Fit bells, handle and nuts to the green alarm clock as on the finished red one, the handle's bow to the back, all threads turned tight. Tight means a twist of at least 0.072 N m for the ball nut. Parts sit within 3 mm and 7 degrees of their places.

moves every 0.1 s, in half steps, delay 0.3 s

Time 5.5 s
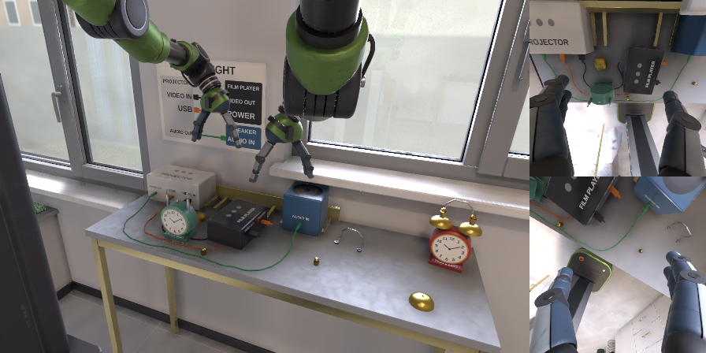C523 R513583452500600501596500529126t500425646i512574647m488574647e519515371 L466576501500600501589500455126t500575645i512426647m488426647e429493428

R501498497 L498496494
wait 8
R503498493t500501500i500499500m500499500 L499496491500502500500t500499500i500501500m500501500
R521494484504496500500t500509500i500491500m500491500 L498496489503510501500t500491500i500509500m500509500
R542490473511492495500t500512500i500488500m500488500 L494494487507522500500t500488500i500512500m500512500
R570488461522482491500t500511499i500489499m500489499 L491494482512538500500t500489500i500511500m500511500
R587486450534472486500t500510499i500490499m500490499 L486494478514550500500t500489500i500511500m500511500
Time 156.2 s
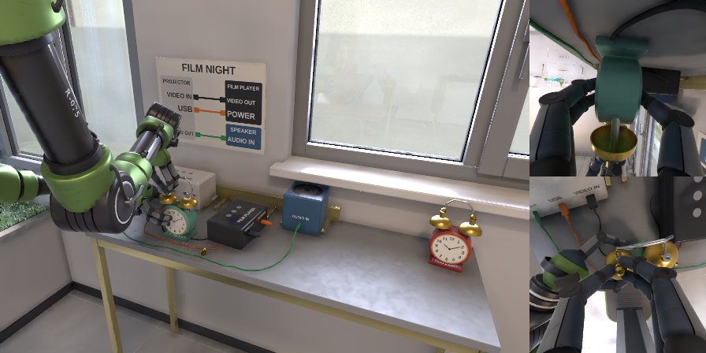C523 R430607481515597520581499442004t500490645i512510646m488511646e433565375 L434629480584542465539500592044t500530645i512470646m488470646e343570414

Rt500499500i500501500m500501500
R499498496501486499500t500498500i500502500m500502500
R500498494501428499500t500497500i500503500m500503500
R502498493501390499500
R503498494500374500500t500498500
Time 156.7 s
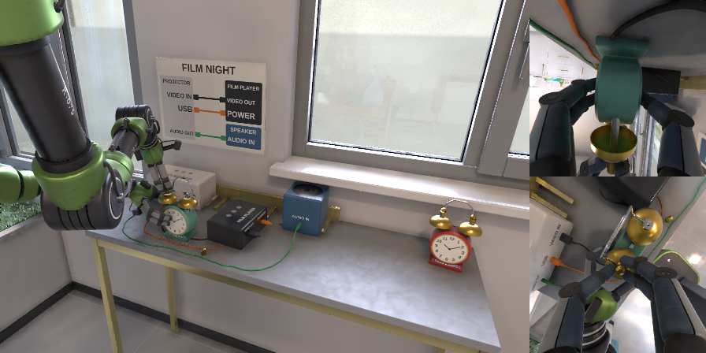C523 R430607482524597507525500403006t500489645i512512646m488512647e429565376 L434629480584542465539500592044t500530645i512470646m488470646e343570414

R504498496500370500500i500499500
R503498497501372501500t500502500m500497500
R501498499501406501500t500504500i500496500m500495500
R501498499500448503500i500496500m500495500
Rt500504500i500496500m500500499
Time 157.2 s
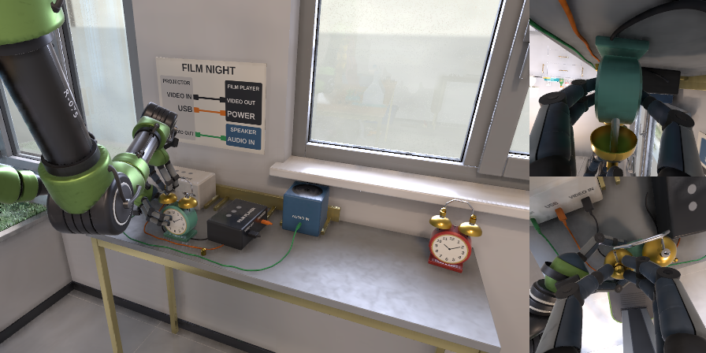C523 R430607481514596522587499451011t500486645i512514646m488514647e432566374 L434629480584542465539500592044t500530645i512470646m488470646e343570415

R500500500499498501500t500502499i500499499m500497498
R500500500500532500500t500506497i500496498m500494498
R499500501499576499500t500507497m500493498
R497500500500610500500i500496498m500493498
R497498503500626500500
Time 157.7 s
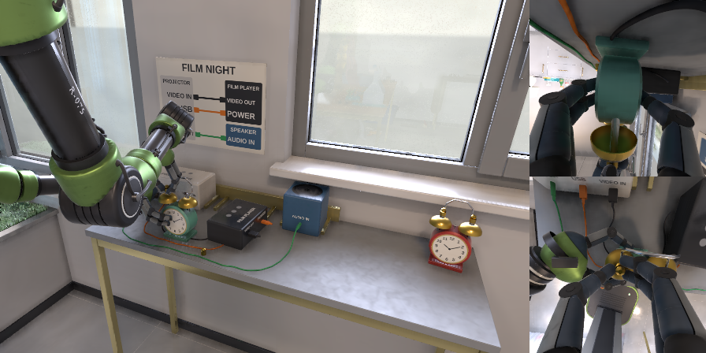C523 R430607481505596526598500481006t500489645i512511646m488513646e435564378 L434629480584542465539500592044t500530645i512470646m488470646e343570414

R497498503501628501500t500508496i500495498m500493497
R499498504501626501500t500507497i500496499m500494498
R497498503503594500500t500503499i500498499m500498499
Rt500499500i500501500m500501500
R499498496501486499500t500498500i500502500m500502500
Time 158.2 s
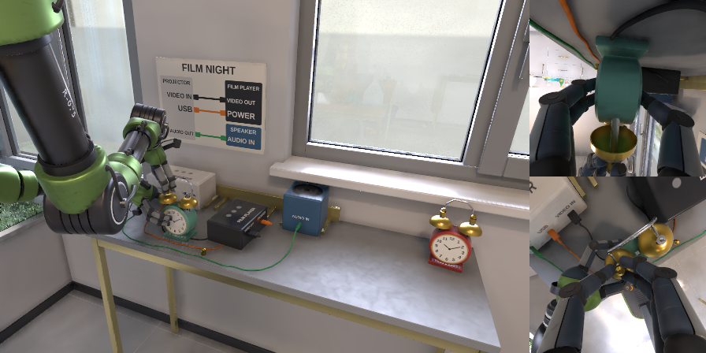C523 R430607482522597513553499416004t500490645i512510646m488511646e431566374 L434629480584541465539500592044t500530645i512470646m488470646e343570414

R500500494501430499500t500496500i500502500m500503500
R502500493500390500500i500501499
R503500494500374500500
R503498497501370501500
R503498497501372501500t500501501i500499501m500498500
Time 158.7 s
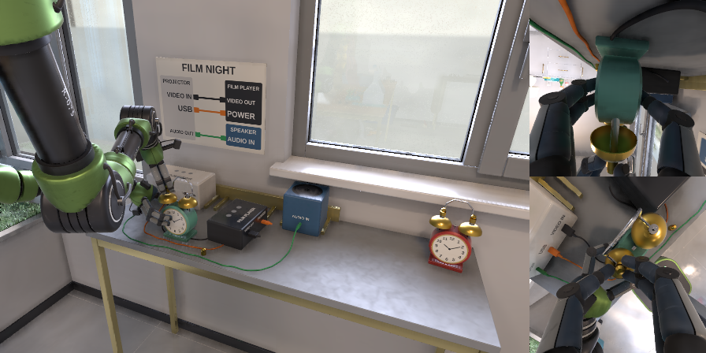C523 R430607482523597512547500412010t500487645i512514646m488514646e429565375 L434629480584541465539500592044t500530645i512470646m488470646e343570414

R503498497501406501500t500504501i500497501m500495500
R500498497501448501500
R501498499499482501500t500505500i500495500m500501500
R500500500499498501500t500501500i500495500
R500500500497534500500i500494499m500500499
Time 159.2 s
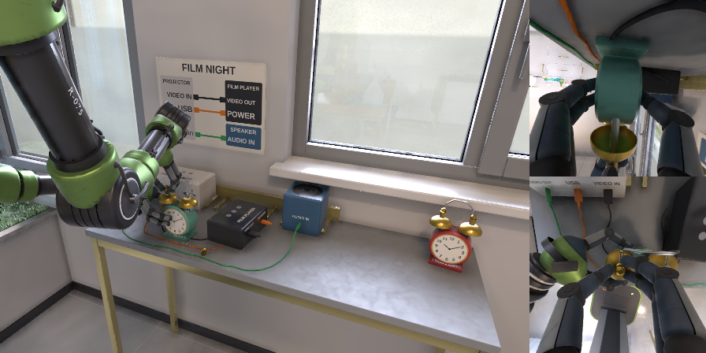C523 R430607481506596526597500478008t500487646i512513647m488513647e434565377 L434629480584542465539500592044t500530645i512470646m488470646e343570414

R499500501499576499500t500500499i500494499
R497500500499610499500t500506498i500499499m500496499
R496498501500624500500t500510496i500498499m500493498
R497498503501628501500t500513494i500496497m500490496
R497498503503628500500t500512495i500494497m500492497
